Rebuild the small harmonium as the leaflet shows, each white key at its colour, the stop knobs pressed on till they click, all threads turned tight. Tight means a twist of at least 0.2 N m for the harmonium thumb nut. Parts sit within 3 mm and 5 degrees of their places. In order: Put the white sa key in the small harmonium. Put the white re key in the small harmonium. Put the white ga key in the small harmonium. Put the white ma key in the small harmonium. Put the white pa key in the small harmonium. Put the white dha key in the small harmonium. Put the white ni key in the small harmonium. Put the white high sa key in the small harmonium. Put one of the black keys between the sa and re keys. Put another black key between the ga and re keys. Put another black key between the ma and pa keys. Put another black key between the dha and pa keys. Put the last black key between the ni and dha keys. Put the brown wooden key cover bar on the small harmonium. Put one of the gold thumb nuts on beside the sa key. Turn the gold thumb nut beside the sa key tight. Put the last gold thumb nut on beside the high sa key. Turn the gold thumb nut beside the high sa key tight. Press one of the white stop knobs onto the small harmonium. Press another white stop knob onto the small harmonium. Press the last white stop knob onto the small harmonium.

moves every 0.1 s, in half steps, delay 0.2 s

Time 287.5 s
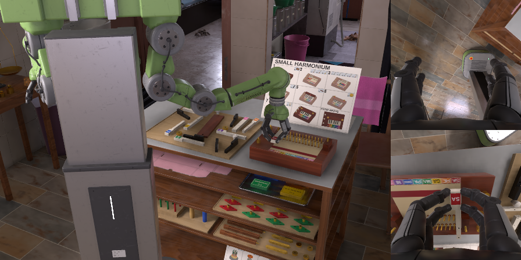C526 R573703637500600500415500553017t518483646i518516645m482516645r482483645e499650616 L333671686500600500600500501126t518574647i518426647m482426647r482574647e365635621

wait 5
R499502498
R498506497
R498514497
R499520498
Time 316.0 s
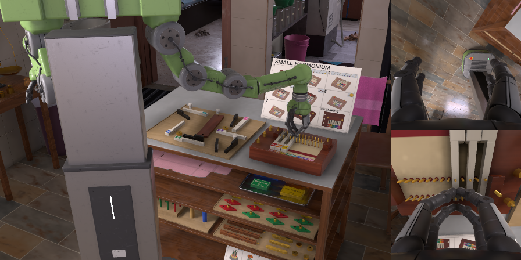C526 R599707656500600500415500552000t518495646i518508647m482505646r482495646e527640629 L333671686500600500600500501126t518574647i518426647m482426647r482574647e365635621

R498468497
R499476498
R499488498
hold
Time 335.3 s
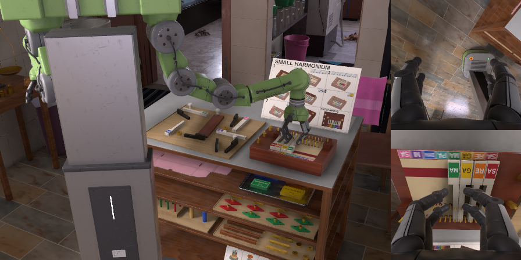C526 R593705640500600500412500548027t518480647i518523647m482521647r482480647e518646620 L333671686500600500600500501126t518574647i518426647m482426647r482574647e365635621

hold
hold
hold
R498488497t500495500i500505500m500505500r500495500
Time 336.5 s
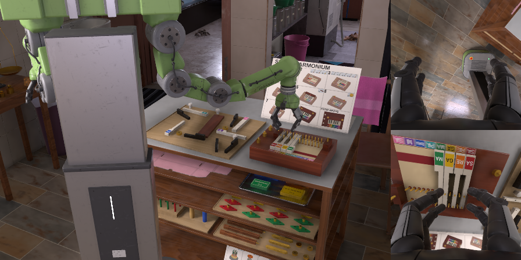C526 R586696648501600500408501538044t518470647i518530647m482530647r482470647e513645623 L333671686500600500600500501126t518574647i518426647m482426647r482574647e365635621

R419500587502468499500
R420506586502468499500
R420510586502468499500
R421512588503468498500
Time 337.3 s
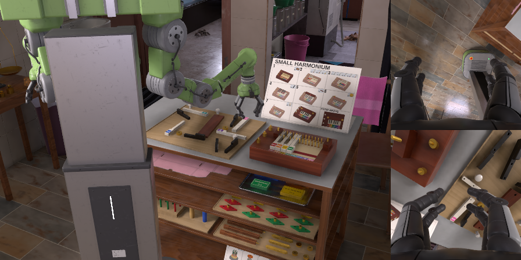C526 R550698689506600503401506488044t518470647i518530647m482530647r482470647e495650632 L333671686500600500600500501126t518574647i518426647m482426647r482574647e365635621

R421520588503468498500
R420522586503468498500
R420520586504466499500
R421520588504466499500
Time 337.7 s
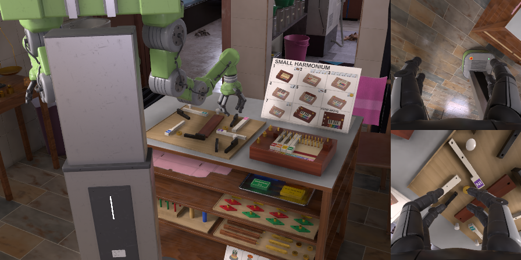C526 R534703709506600505407508465044t518470647i518530647m482530647r482470647e491651639 L333671686500600500600500501126t518574647i518426647m482426647r482574647e365635621

R421520588504468499500
R421518588506468498500
R423518587506468498500
R421516588506468501500
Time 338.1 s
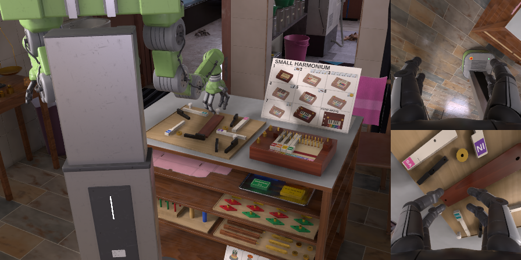C526 R517708728505600508418509443044t518470647i518530647m482530647r482470647e487649649 L333672686500600500600500501126t518574647i518426647m482426647r482574647e365635621

R423514587506468501500
R430510580507470500500
R440508569504474499500
R459504546504482499500
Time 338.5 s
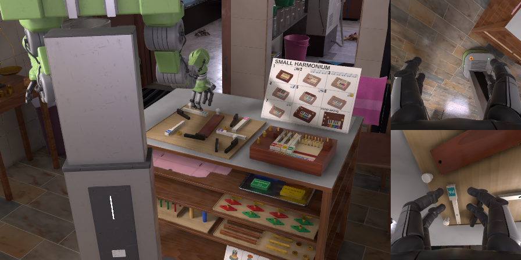C526 R500712747503599511434511425044t518470647i518530647m482530647r482470647e483643663 L333672686500600500600500501126t518574647i518426647m482426647r482574647e365635621

R479500526504490499500
R493500507
hold
R501498497501500502500
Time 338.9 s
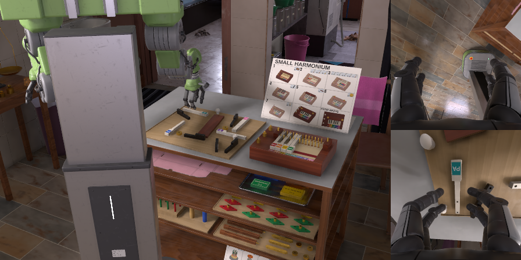C526 R492713756503599513444513418044t518470647i518530647m482530647r482470647e480637672 L333672686500600500600500501126t518574647i518426647m482426647r482574647e365635620

R502498499
hold
hold
hold
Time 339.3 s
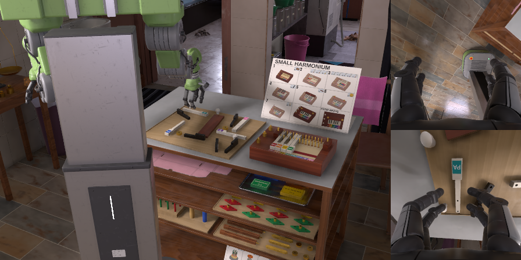C526 R492713757502599514444513418044t518470647i518530647m482530647r482470647e480637672 L333671686500600500600500501126t518574647i518426647m482426647r482574647e365635620

R502498496
R503498498
R503498498
hold
hold
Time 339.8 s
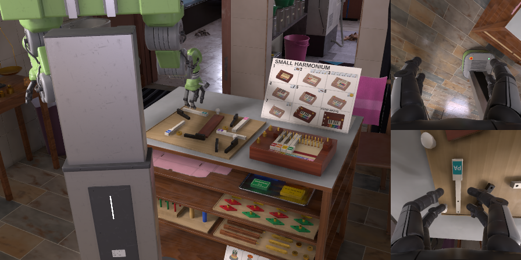C526 R493713757502599514443513418044t518470647i518530647m482530647r482470647e480637672 L333672686500600500600500501126t518574647i518426647m482426647r482574647e365635620

hold
R498512497500502500500t500506500i500493500m500494500r500506500
R498526497t500512500i500488500m500488500r500511500
R499538498t500513500i500487500m500488500r500512500
R499540498t500512500i500488500m500487500r500512500
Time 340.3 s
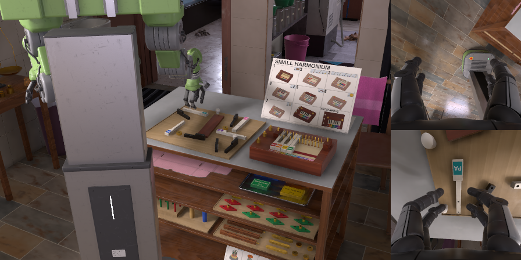C526 R493714757502599514443512419042t518471647i518529647m482529647r482470647e481637673 L333672686500600500600500501126t518574647i518426647m482426647r482574647e365635620

R501530497500500500500t500506500i500493500m500494500r500506500
R501516497t500504500i500495500m500495500r500506500
R501504497t500504499i500494498m500495498r500505498
Rt500501500i500499500m500498500r500503500
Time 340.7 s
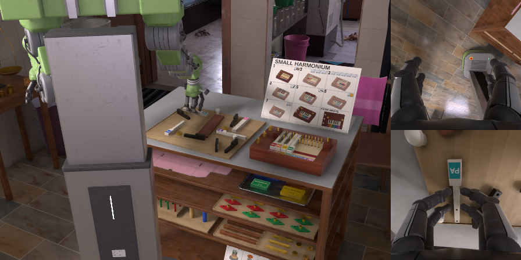C526 R493722757502599513443512419013t518486647i518515647m482515647r482484647e481635676 L333672686500600500600500501126t518574647i518426647m482426647r482574647e365635620

Ri500499500m500499500
hold
R500498493t500501499i500499499
R501500487
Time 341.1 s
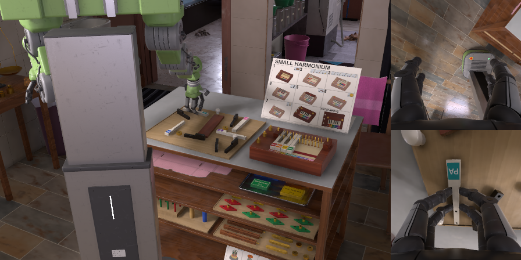C526 R493723757502599513443512419011t518487647i518513647m482514647r482486647e481634676 L333672686500600500600500501126t518574647i518426647m482426647r482574647e365635620

R503500476
R506498470r500502499
R507498464m500498499
R508498466
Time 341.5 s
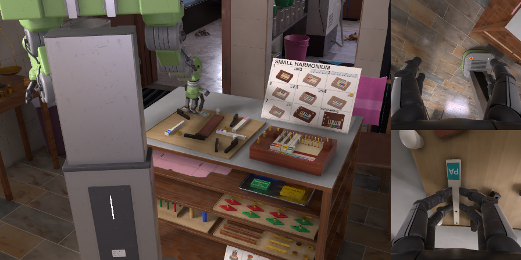C526 R493723755502599513443512419011t518487647i518513647m482513647r482486647e481638673 L333672686500600500600500501126t518574647i518426647m482426647r482574647e365635620

R507498474t500502500
R502498484i500498500
R500498493
hold
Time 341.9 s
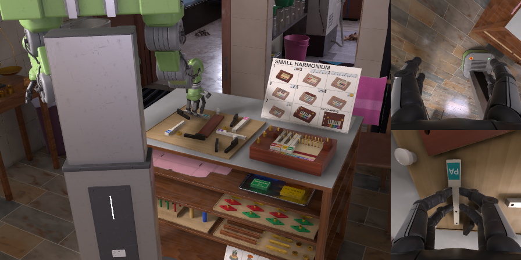C526 R494723748502599514443512419011t518487646i518513647m482513647r482487647e481645665 L333671686500600500600500501126t518574647i518426647m482426647r482574647e365635620

hold
R501486497491500501500t500495499i500503499m500504499r500496499
R502472499485500503500t500488499i500510499m500511499r500489499
R501462502482500502500t500480499i500518499m500519500r500481499
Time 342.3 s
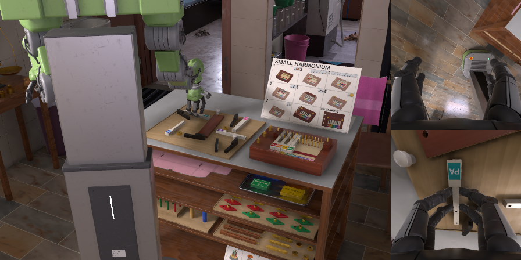C526 R494723747502599513443512419010t518487647i518514647m482513647r482487647e481645664 L333672686500600500600500501126t518574647i518426647m482426647r482574647e365635621

R500462500482500502500t500486500i500515500m500515500r500485500
R498468501t500493501m500508501r500492501
R499478498t500500501i500503501
hold
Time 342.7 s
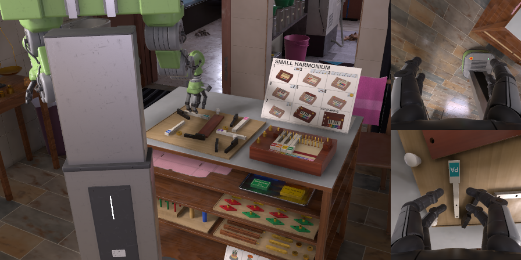C526 R495715748500600501443501418044t518469646i518529646m482530646r482471646e482637672 L333672686500600500600500501126t518574647i518426647m482426647r482574647e365635620

R501494497
hold
hold
R499512498t500504500i500496500m500497500r500503500
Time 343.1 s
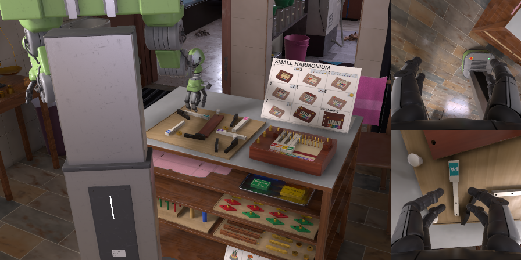C526 R494714747500600500443500418045t518470647i518531647m482530647r482470647e482636672 L333671686500600500600500501126t518574647i518426647m482426647r482574647e365635620

R499526498t500509500i500491500m500491500r500509500
R499536496500498500500t500513500i500487500m500487500r500512500
R499538496t500513500i500487500m500487500r500512500
R501528497500500500500t500503499i500494499m500494499r500506499
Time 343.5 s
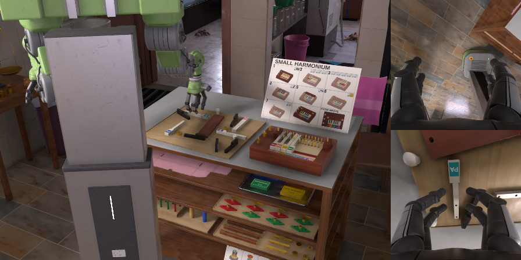C526 R494717748500600500443500418038t518474647i518527647m482528647r482473647e482636673 L333672686500600500600500501126t518574647i518426647m482426647r482574647e365635620

R499514498t500509497i500487496m500488496r500512496
R499504498t500503500i500497500m500497500r500502500
Ri500497501m500497501r500503501
Rt500502499i500495498m500496499r500504499
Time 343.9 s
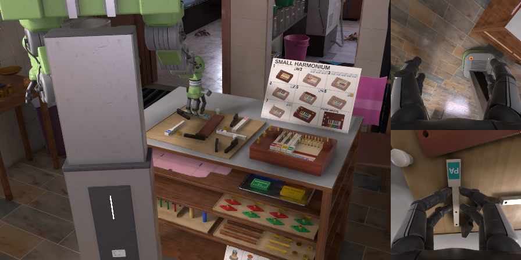C526 R494723747500600499443499418010t518486645i518513645m482513645r482486645e482634676 L333672686500600500600500501126t518574647i518426647m482426647r482574647e365635620

Rt500510495i500483492m500484493r500516493
R501498497t500514492i500478488m500480489r500520489
Rt500511494i500483491m500484492r500516492
Rt500510495i500484492m500485493r500515493
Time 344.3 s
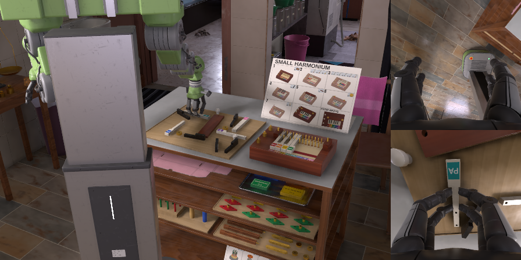C526 R494723748500600500443500418008t518487646i518512646m482512646r482488646e482634676 L333672686500600500600500501126t518574647i518426647m482426647r482574647e365635620

Rt500512495i500482492m500483493r500517493
Rt500514494i500480490m500481491r500519491
Rt500514493i500479489m500480490r500520490
R501494497t500514494i500480490m500481491r500519491
R501482497t500513494i500481491m500483492r500518492
R501470494t500512494i500482491m500484492r500517492
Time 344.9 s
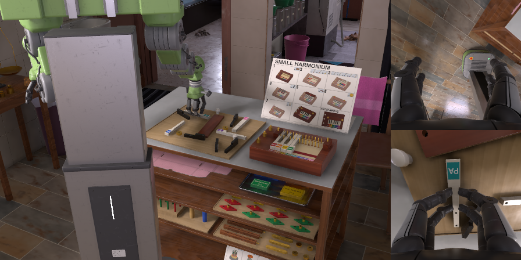C526 R494723748500600500443500418007t518488645i518511645m482511645r482488645e482634676 L333672686500600500600500501126t518574647i518426647m482426647r482574647e365635620

R507464486500504500500t500511495i500483492m500484493r500516493
R520464475500508500500m500485493r500515493
R543464452500516500500
R565466431498526501500
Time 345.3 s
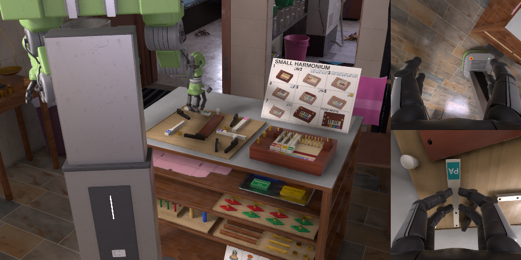C526 R496717746500600500441500419007t518488645i518511645m482511645r482488645e482637673 L333672686500600500600500501126t518574647i518426647m482426647r482574647e365635620

R581468413498534501500i500484492m500486494r500515494
R590470404498538501500
R592472400497538499500
R592472403497538499500
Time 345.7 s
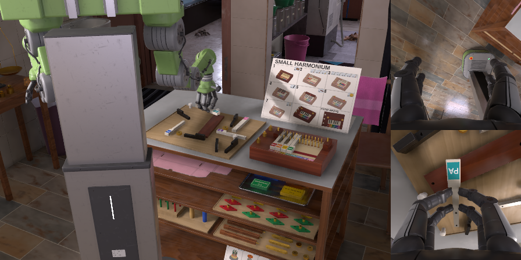C526 R510710731500600501426500432007t518488645i518511645m482511645r482488645e486644659 L333672686500600500600500501126t518574647i518426647m482426647r482574647e365634620

R592472403497538499500
R594474402497538499500
R594474402497538499500
R592476400497538499500
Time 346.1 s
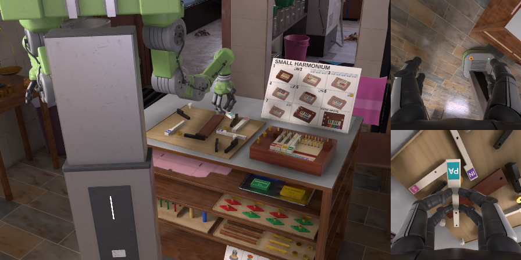C526 R529704711500600501411500455007t518488645i518511645m482511645r482488645e491649645 L333671686500600500600500501126t518574647i518426647m482426647r482574647e365635621

R591478402497538499500
R592478400497538499500
R594478402497538499500
R594484402498538501500
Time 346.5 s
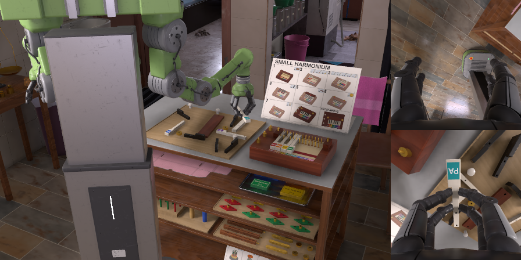C526 R548699690500600501402500482007t518488645i518511645m482511645r482488645e495649635 L333671686500600500600500501126t518574647i518426647m482426647r482574647e365635621

R594486402499540498500
R592488400499540498500
R591492402497538499500e547476476 Le500502500
R591494402497538499500m500487494r500514494
